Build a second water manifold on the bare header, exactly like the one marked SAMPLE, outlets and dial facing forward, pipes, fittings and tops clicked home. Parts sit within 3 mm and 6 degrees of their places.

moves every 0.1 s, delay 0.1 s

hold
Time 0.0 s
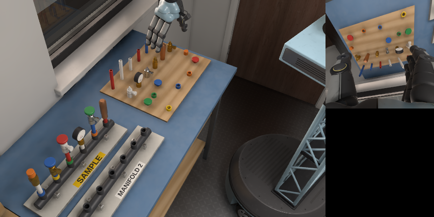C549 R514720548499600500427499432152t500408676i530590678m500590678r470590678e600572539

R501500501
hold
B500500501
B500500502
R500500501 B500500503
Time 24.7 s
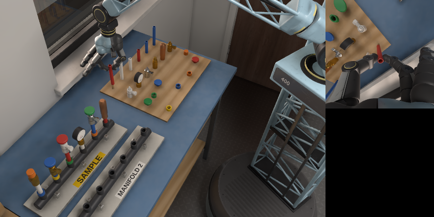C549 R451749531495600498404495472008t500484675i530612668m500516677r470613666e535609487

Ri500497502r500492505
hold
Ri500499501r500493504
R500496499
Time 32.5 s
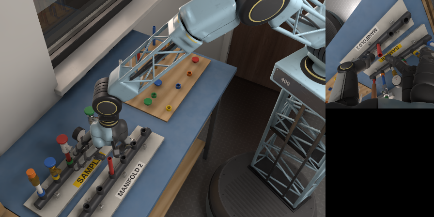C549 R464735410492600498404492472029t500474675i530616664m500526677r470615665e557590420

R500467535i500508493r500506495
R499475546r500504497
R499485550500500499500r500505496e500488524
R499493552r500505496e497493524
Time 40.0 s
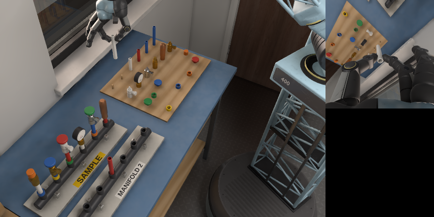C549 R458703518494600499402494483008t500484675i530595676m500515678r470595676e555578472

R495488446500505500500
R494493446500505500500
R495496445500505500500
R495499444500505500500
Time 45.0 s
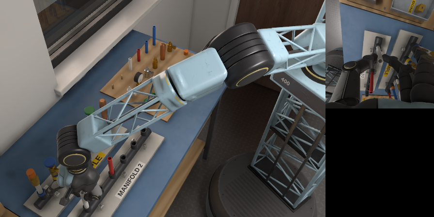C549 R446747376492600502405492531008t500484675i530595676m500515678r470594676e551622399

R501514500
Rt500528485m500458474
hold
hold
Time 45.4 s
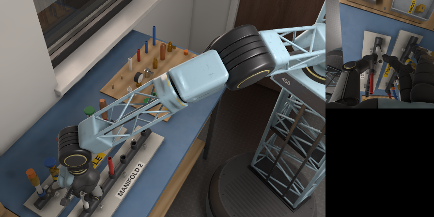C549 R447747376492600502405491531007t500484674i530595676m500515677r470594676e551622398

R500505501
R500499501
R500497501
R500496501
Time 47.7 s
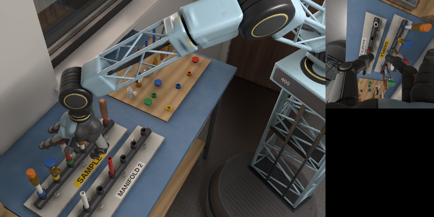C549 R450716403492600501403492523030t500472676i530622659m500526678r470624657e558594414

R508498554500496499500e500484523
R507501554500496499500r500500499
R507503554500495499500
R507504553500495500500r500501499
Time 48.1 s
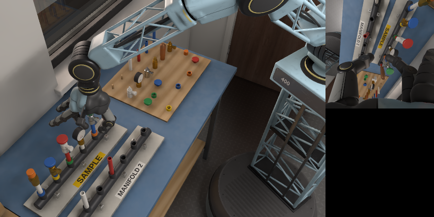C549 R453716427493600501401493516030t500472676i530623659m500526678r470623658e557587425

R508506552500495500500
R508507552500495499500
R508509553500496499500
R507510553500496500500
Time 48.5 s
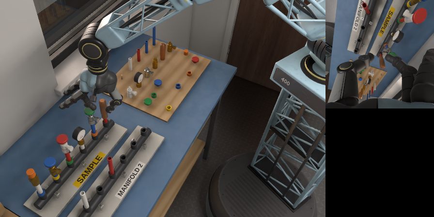C549 R456720450493600500401493508030t500472676i530623659m500526678r470625657e555584438

R507509552500495500500
R507509552501495500500
R508510552500496499500
R507509552500496499500
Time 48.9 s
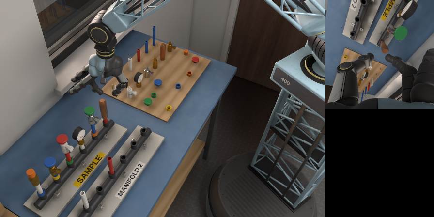C549 R459724473494600500400494501030t500472676i530623659m500526678r470625657e552584451

R507509553500495500500
R508509553500495500500
R508510552500495500500e495505529
R507510552500496500500
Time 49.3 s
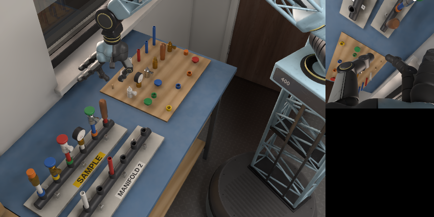C549 R461728496494600499400494493030t500472676i530623659m500526678r470625657e549585465

R507510552500496500500
R507509553500495500500
R507509553500495500500
R508509552500496500500
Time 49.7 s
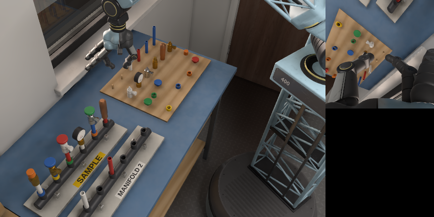C549 R464732519494600499401494486030t500472676i530623659m500526678r470625657e547589479

R508510552501496500500
R507511552501495500500
R507514550500495500500
R507518549500496500500
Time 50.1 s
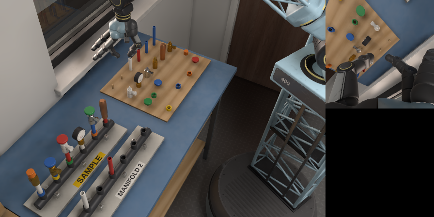C549 R467738542495600499402495479030t500472676i530623659m500526678r470625657e546594494

R507521547500496500500
R506524539500496500500
R504526531
R503526522501498501500
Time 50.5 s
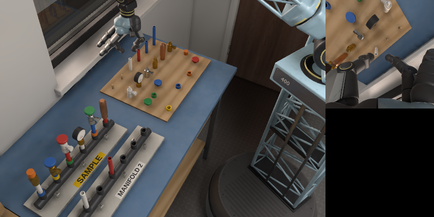C549 R469748560496600498404495474030t500472676i530623659m500526678r470625657e544604507

R502525514
R502521508
R501516503
R500508500
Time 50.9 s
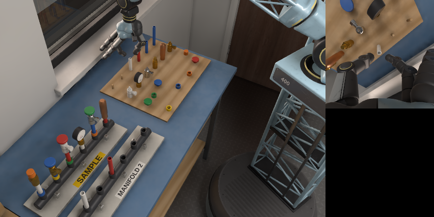C549 R470758564495600498404495473030t500472676i530623659m500526678r470625657e542611512

R500502500
R500500500
hold
hold
hold
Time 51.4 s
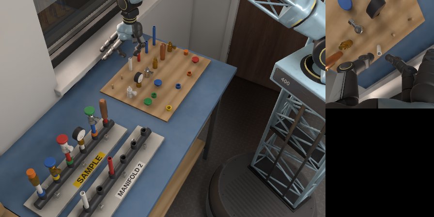C549 R470758564495600499404495473030t500472676i530623659m500526678r470625657e542611512

R501499499
R501500499
hold
R500500499
hold
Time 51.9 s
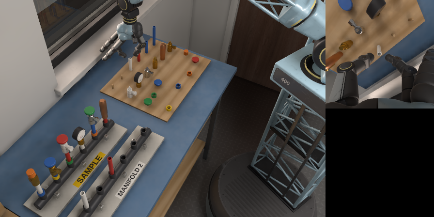C549 R470758564495600499404495473030t500472676i530623659m500526678r470625657e542611512

hold
R500505500
R500511500
R500516501
R500516501
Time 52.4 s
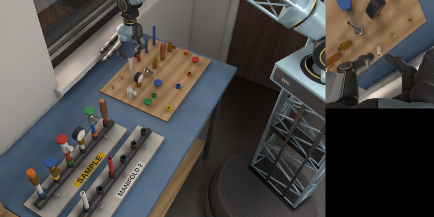C549 R470762564495600499404495473030t500472676i530623659m500526678r470625657e541614513

R500513501e495510500
R501510500
hold
R500501500
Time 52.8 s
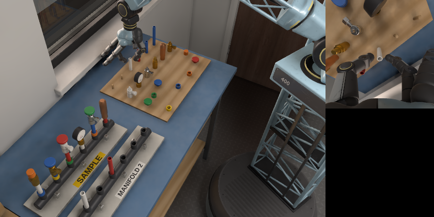C549 R470767564495600499404495473030t500472676i530623659m500526678r470625657e539617513

hold
hold
R500501499t500502500i500502498m500498500
R501502500t500505500m500495500
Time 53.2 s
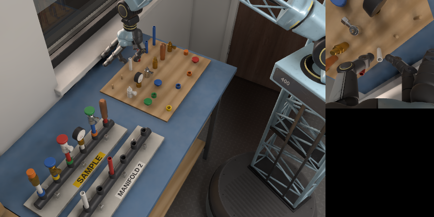C549 R470767564495600499404495473030t500472676i530623659m500525678r470625657e539618513

R501502500t500505500m500495500
R500501500t500505500m500495500
Rt500505500m500494500
Rt500505500m500495500
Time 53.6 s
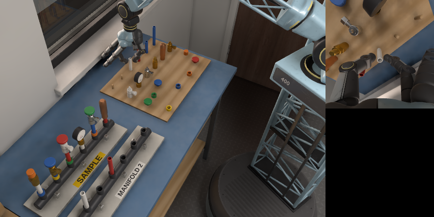C549 R470768564495600499404495473018t500478676i530622660m500519678r470625657e539618513

Rt500505500m500494500
R500499500t500505500m500494500
R500494500t500505498i500502498m500492497r500499501
R500488499t500515493i500499500m500475488r500495505
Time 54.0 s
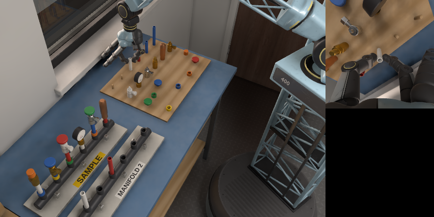C549 R470767564495600499404495473011t500481676i530622660m500516679r470625657e539617513

R501485499t500525487i500496503m500461477r500493506
R501484500t500528485i500493505m500458473r500493506
R500486500t500528485i500494504m500457473r500490507
R499489500t500528486i500496503r500493505
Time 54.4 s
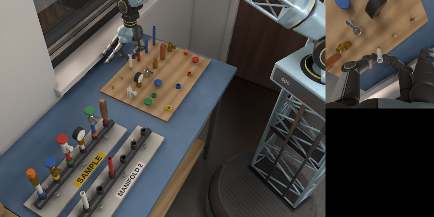C549 R470761564495600499404495473008t500483675i530610669m500515678r470614666e541613512

R500494500i500499500r500495504
Rt500527486i500501499
hold
hold
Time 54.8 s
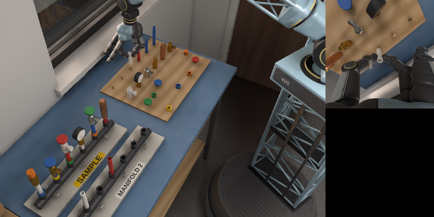C549 R470759564495600499404495473008t500483675i530604673m500515678r470608670e541612512

R500491495i500504497r500499500
R500483489
R500479477500501500500r500498501
R501479467500502500500r500494503
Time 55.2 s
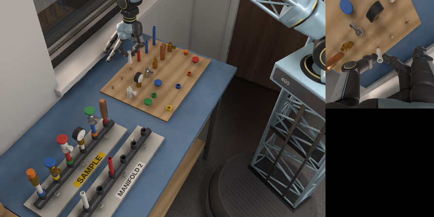C549 R470753559495600499404494473008t500483675i530602674m500515678r470607670e543606508

R501480457500502500500
R501480451500503500500
R501480448r500495503
R501481447499502499500r500495503
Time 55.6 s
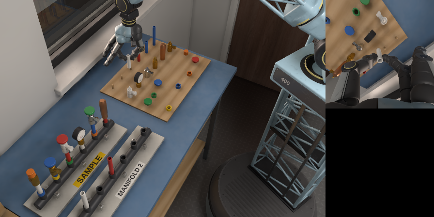C549 R471745538494600499403494477008t500483675i530602674m500515678r470601674e546595494

R500481448499503500500
R500481448500503500500
R501481447500503500500e508482462
R501481447499503500500e509483463
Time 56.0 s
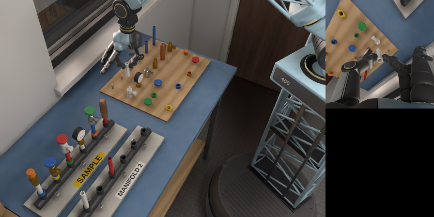C549 R471736515493600499402493481008t500483675i530602674m500515678r470597676e550586479

R501481449e511484466
R501481449500502499500e512485468
R500481448500503499500e512486468
R500481447500503500500e513487468
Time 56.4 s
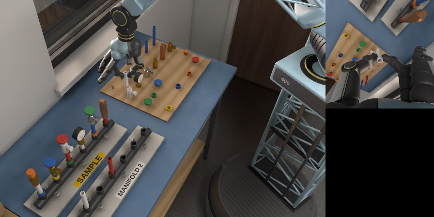C549 R471728493493600499401493485008t500483675i530602674m500515678r470597676e555578464

R501483448500502500500e513489468
R500484448500502500500
R500486447499503500500
R501488446499503500500
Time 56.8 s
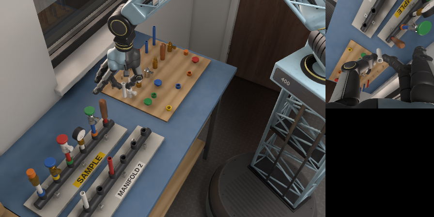C549 R472721469492600499401492489008t500483675i530602674m500515678r470597676e561574451

R501492446500503500500
R501497445500503500500
R500504445500502500500
R500511447500502500500
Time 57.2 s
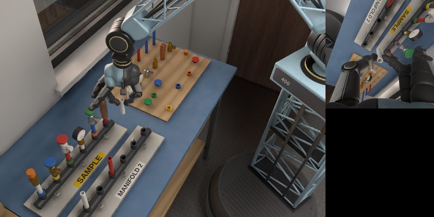C549 R473719446492600499401492494008t500483675i530602674m500515678r470597676e565574438

R501522452500502500500
R500532459499502501500
R500538471
R500539482
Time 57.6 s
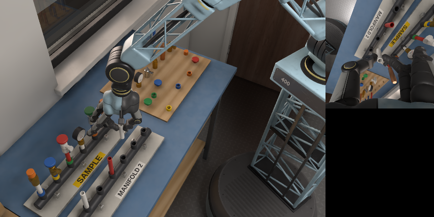C549 R473732428492600499400492496008t500483675i530602674m500515678r470597676e561581427

R500535490500501501500
R500530495
R501524498e490514495
R500517500
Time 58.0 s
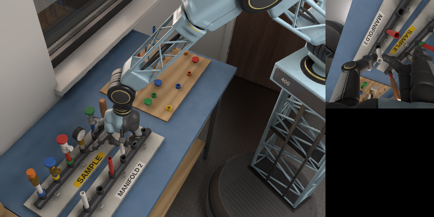C549 R473746425492600500400492497008t500483675i530602674m500515678r470597676e556589424

R500509500
hold
hold
hold
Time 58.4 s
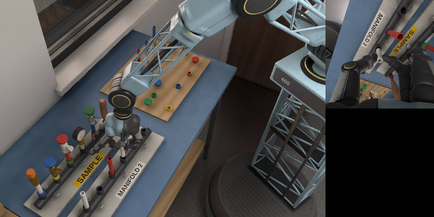C549 R473748425491600499400491497008t500483675i530602674m500515678r470597676e555591424

R500503500
R500506500
R500507500
R500507500
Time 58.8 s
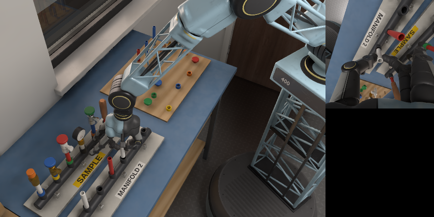C549 R473750425491600499400491497008t500483675i530602674m500515678r470597676e554592424

R500507500
R500507500
R500508500
R500510500
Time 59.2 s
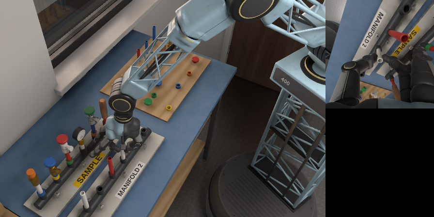C549 R473754425491600499400491497008t500483675i530602674m500515678r470597676e552594424

R500510500
R500509500
R500507500
R500506500
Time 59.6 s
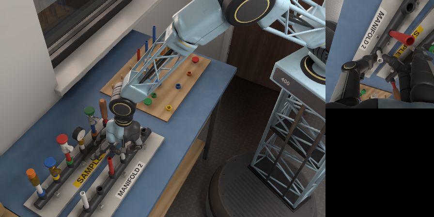C549 R473757425491600499400491497008t500484675i530602674m500515678r470597676e550596424

R500510501
R500513501
hold
R500511500
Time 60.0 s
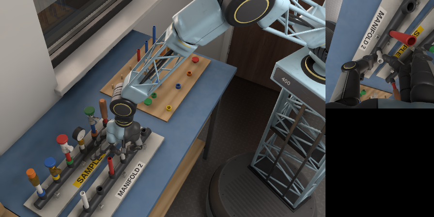C549 R473758425491600499400491497007t500484674i530602674m500515677r470597676e550597424

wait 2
R500505500
R500500500
R500498500
R500497500
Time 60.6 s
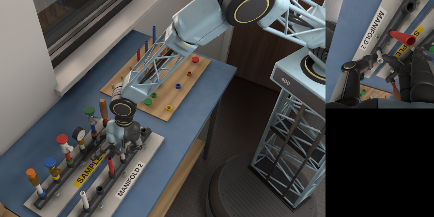C549 R473757425491600499400491497008t500484674i530602674m500515677r470597676e550596424

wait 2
R500499500t500514494i500503498m500477489
R500501500t500501500i500501500m500499500
Rt500499500m500501500
hold
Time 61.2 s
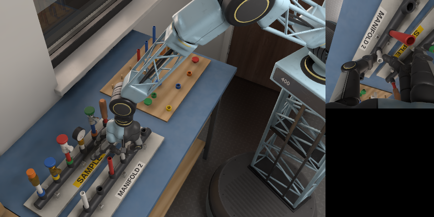C549 R473757425491600499400491497011t500482675i530601674m500517678r470597676e550596424

Rt500500499
R500500500t500499500m500501500r500502499
R500492500t500495500i500505497m500506500r500507496
R500481500t500490501i500513491m500510500r500515491
R501469502t500490501i500515489r500520487
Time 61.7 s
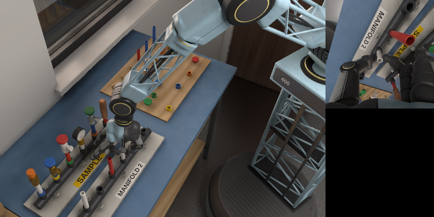C549 R473755425491600499400491497018t500479675i530605672m500520678r470600674e552594424

R501462504t500494501i500510493m500504500r500519487
R501456510t500499500i500511491r500513490
R501453518500499499500i500508493r500507494
R502456529i500506495r500504496
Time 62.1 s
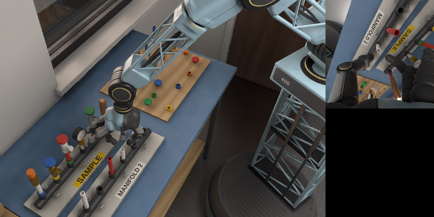C549 R473737428491600499400491497031t500472676i530620662m500526678r470621660e560582428

R502463538500498499500
R502474545500498499500e508484525
R502483550500498499500i500504497r500501499e503489526
R502491553500498499500e499493528
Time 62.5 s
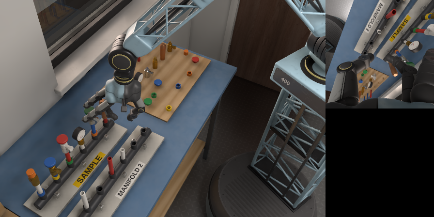C549 R474723445491600499401491494030t500472676i530623659m500526678r470624657e564574439

R503497554500498499500e496496529
R504503554500497499500i500501499e493500529
R503506553500497499500
R503508553500498499500
